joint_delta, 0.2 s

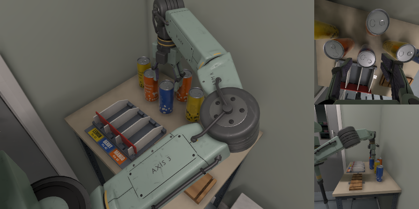R joints 20 114 -84 88 -66 96 53, 693 244 153, 0 0 -100, 30 -95 0, 76. Torso joints 576. Base. Camera 290 -186 645, 44 53 -72, 76 -65 -1

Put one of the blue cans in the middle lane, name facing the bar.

R504486488520487480507500
